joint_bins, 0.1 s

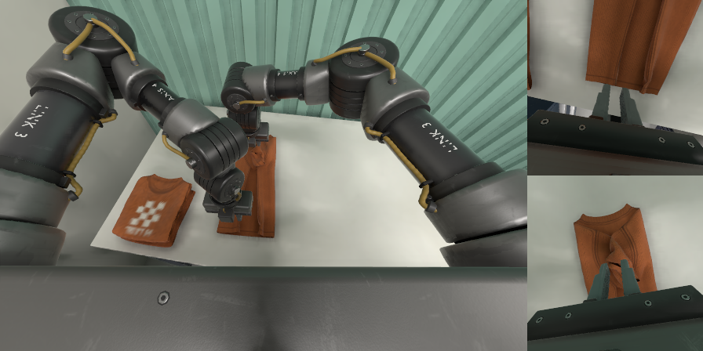R joints 92 -10 -107 72 -75 -15 -3, 590 34 96, 37 -7 -93, -8 -100 4, 20. L joints 97 4 -110 137 -71 -9 35, 311 84 97, -1 -1 -100, -8 -100 1, 18. Torso joints 740. Base. Head 0 58. Camera 119 0 621, 53 0 -85, 0 -100 0

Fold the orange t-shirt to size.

128 132 129 133 130 126 126 115 128 124 128 127 127 126 130 64 128 128 128 128 128 128
